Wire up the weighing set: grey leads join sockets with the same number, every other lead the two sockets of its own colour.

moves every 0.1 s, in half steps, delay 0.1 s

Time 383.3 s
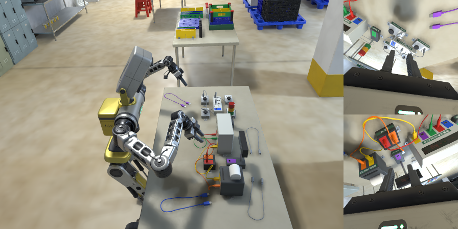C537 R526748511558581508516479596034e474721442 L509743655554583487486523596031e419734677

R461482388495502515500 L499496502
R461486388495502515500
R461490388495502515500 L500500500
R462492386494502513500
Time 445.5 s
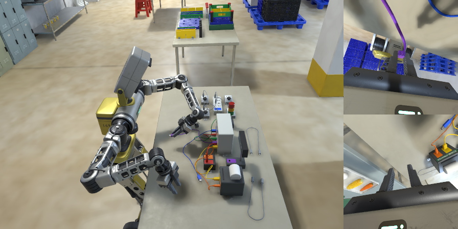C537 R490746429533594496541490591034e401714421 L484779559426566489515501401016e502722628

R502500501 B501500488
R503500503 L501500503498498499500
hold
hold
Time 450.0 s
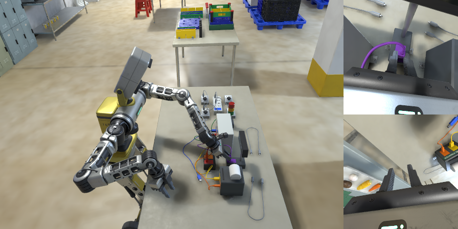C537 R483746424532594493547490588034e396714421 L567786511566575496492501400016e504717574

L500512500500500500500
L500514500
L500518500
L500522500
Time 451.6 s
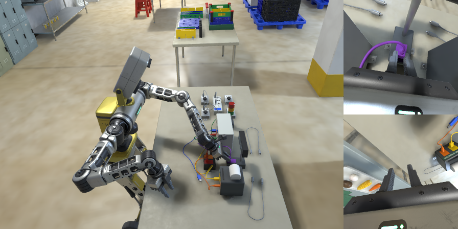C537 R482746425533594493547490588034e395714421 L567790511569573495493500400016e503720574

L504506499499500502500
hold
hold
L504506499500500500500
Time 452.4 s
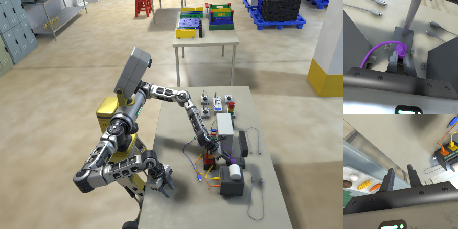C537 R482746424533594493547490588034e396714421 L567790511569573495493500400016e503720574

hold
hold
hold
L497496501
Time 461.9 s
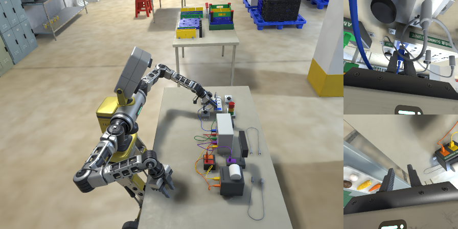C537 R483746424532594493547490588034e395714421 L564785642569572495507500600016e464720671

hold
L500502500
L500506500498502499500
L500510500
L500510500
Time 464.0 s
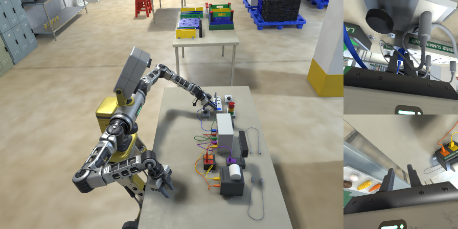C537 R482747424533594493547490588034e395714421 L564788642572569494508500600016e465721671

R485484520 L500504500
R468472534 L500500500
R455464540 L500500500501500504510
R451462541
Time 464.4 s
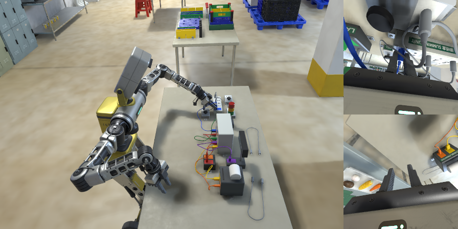C537 R478743428533594493547490588034e392713422 L564788642569572494508501600016e465720671

R458466539
R469476530 L500500500500500500500
R479486518
R489494509
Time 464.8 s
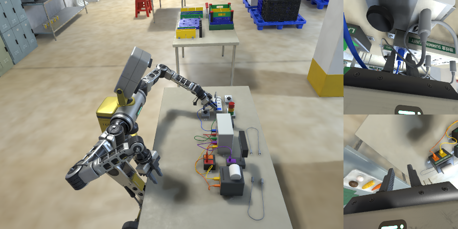C537 R469736436533594493547490588034e387712424 L564788642569572494508500600026e465720670

L498498499
L487486500499500496500
L474470502499500491500
R500500500 L453448503499500496500
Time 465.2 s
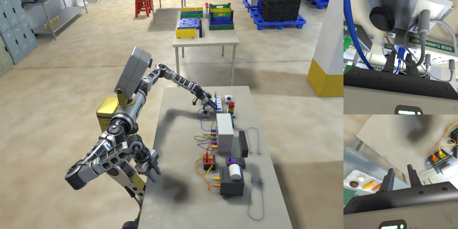C537 R468735437532594493547490588034e386712424 L562786642570571494508501600026e464720671

L437432500499502502508
L424424494501502511500
L420424488500502519500
L417426485500502525500
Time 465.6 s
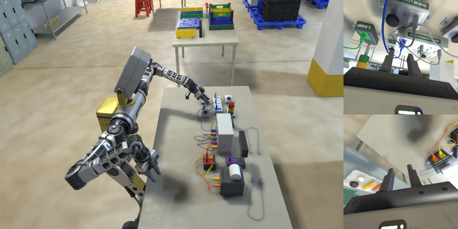C537 R468735437532594493547490588034e386712424 L548772641568573494508501600034e449717676

L413426482501502528500e456502504
L413426482501502528500e470506503
L413426482501502528500e480506502
L413426482501502530500
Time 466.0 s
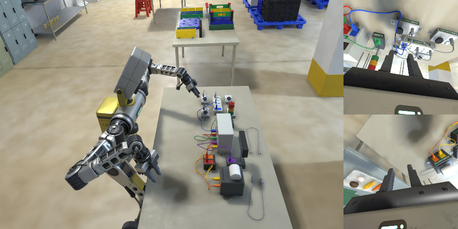C537 R468735437532594493547490588034e386713424 L530756638553585494509502600034e439717677

L415428484499502527500
L423432485501502523500
L433440486500502519500
L451456488500502513500
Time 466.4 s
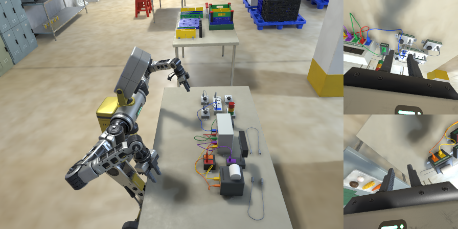C537 R468735437532594493547490588034e386713424 L512741635537593494509503600034e438717677

L467472491499502508500
L484486497
L496494499
hold
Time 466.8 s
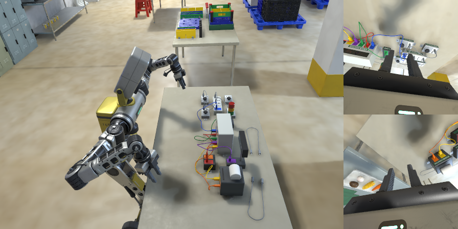C537 R468735437532594493547490588034e386713424 L506735633533594493510504599034e439717677

L500500500
hold
B499500503
B497500509
B494500516
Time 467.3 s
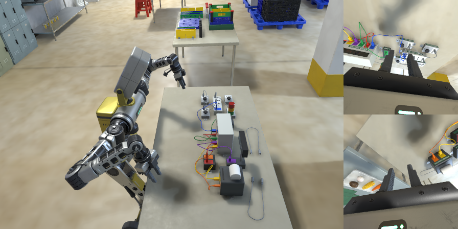C537 R468735437532594493547490588034e386713424 L506735633532594493510504599034e439717677

B491500522
B489500528
B487499534
R502500501 B484499540
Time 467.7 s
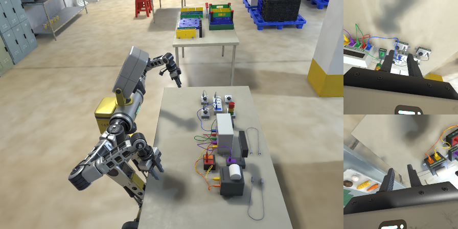C537 R472735442533594495541490591034e391713423 L497735640533594495504504600034e427717679

L497500501 B482499546
B480499551
B478499556
B476499561
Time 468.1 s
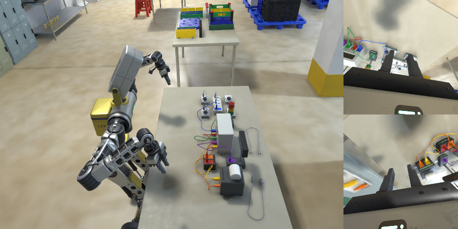C537 R479735452533594500529490595034e401713422 L477735652533594499490504599034e402717681

R499500502 L500500500500498500500 B475499565
B473498569
L500500500 B472498573
B471498576
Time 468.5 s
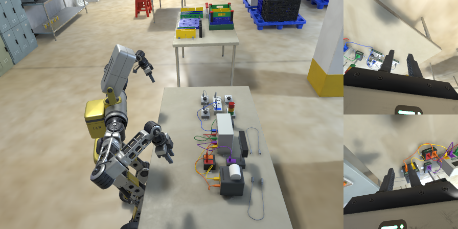C537 R485735466533594505513490599034e415713424 L450735662533594505473504596034e366717678

B470498579
B468498581
R500500500 B467497583
L498500499 B467497585
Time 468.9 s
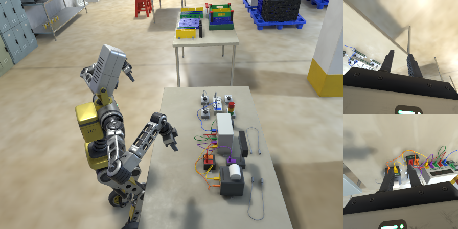C537 R490735489530594514486490599034e432713430 L405735669530594514449504586034e325717665

B467497586
B467498586
B467498586
B467497585
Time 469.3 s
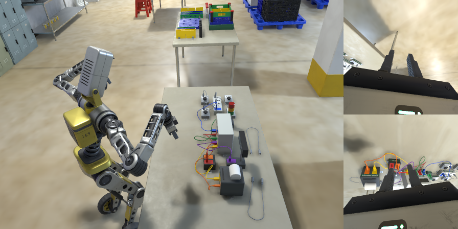C537 R489735512526594521462490592034e448713440 L360735665526594521429504570034e284717639

B468497584
B468497583
B469498581
B470498578
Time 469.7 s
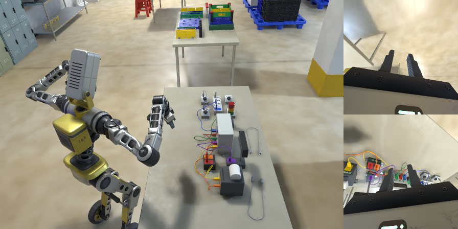C537 R482735533519594527440490579034e461713453 L319735649520594527413504550034e252717605

B471498575
B472498572
B473499568
B475499564
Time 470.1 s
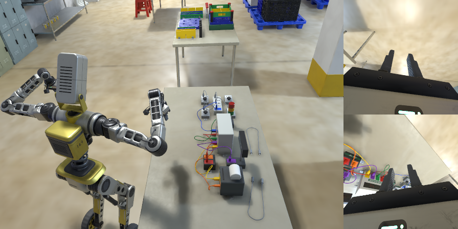C537 R473735549514594530425490565034e469713468 L290735629514594530405504531034e231717569

B477499559
R503500499 L502498501 B479498555
B481499550
L502500501 B483499544
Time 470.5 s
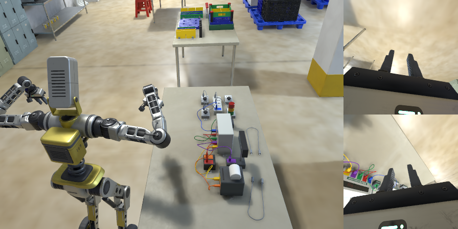C537 R460735562507594532413490549034e473713481 L265735603507594532401504511034e220717537

B485500538
B487500532
B490500526
B493500520
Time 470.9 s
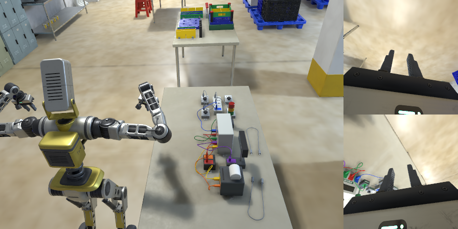C537 R452735569503594533408490538034e474713489 L253735587504594533400504499034e217717515

L501500503 B495500514
R501500498 B497500507
B500500502
L502500501500502500500 B504500500
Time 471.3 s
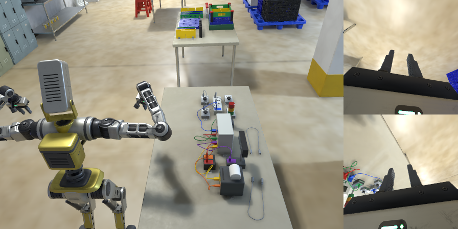C537 R449735571502594533406490534034e474713492 L249735580502594533400504495034e216717507

B510500500
B515500500
B520500500
L499500502 B524500500
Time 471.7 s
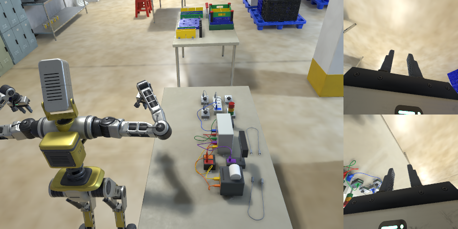C537 R449735574502594533406490534034e474713496 L250735584502594533400504496034e216717511

B529500500
B534500500
B539500500
B543500500
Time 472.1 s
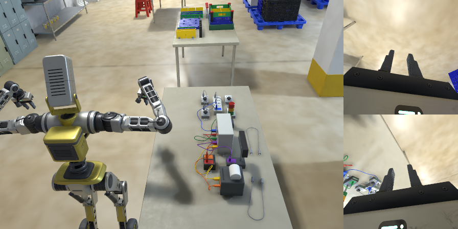C537 R450735587502594533406490534034e475713508 L250735596502594533400504496034e217717523

B546500500
B550500500
B554500500
B558500500
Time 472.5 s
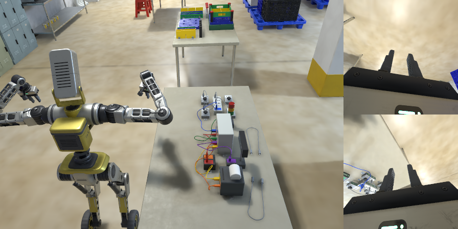C537 R451735606502594533406490534034e476713528 L251735616502594533400504496034e218717543

B561500500
B564500500
B566500500
B568500500
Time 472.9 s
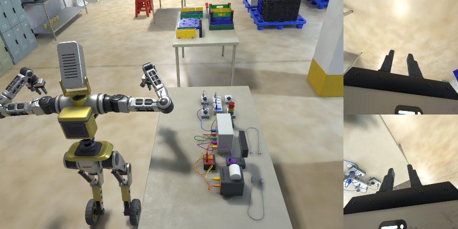C537 R452735632502594533406490534034e477713554 L252735642502594533400504496034e219717569

B571500500
B573500500
B574500499
B574500499
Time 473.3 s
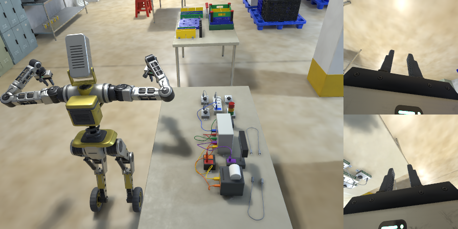C537 R453735663502594533406490534034e478713584 L254735672502594533400504496034e220717599

B575500500
B575500500
B575500500
B575500500
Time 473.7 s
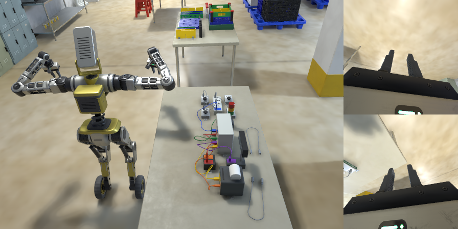C537 R455735695502594533406490534034e480713616 L256735705502594533400504496034e222717632

B575500500
B574500500
B572500500
B570500500
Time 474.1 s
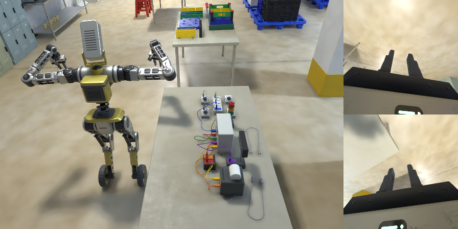C537 R457735728502594533406490534034e482713649 L257735737502594533400504496034e224717664

B568500500
B566500500
B564500500
B561500500
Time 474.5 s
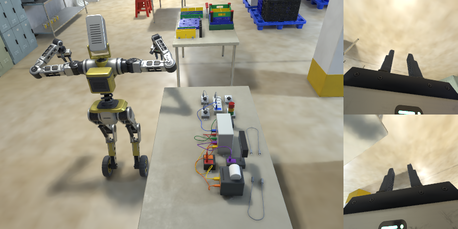C537 R458735757502594533406490534034e483713678 L259735767502594533400504496034e225717694

B557500500
B553500500
B550499500
B547499500
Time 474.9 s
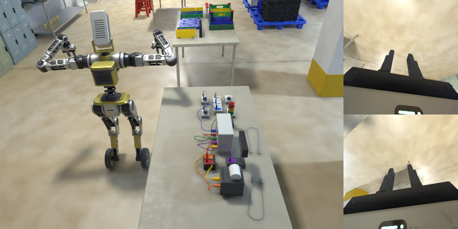C537 R459735782502594533406490534034e484713703 L260735792502594533400504496034e226717719

B542500499
B538501499
L499500497 B533500500
B529500501
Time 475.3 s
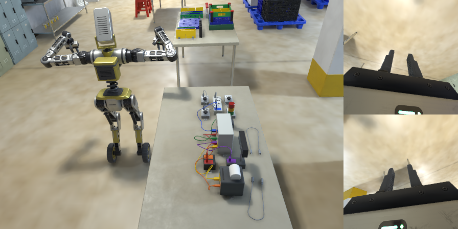C537 R461735799502594533406490534034e485713722 L261735809502594533400504496034e228717738

B524500500
B519500500
B514500500
B509500500
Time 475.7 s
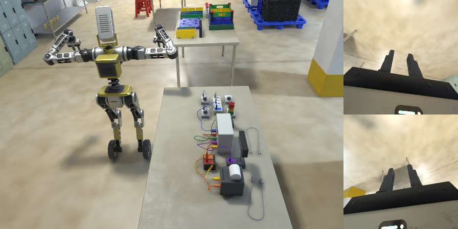C537 R461735812502594533406490534034e486713733 L262735822502594533400504496034e228717748

hold
B503500497
B507500492
B513500485
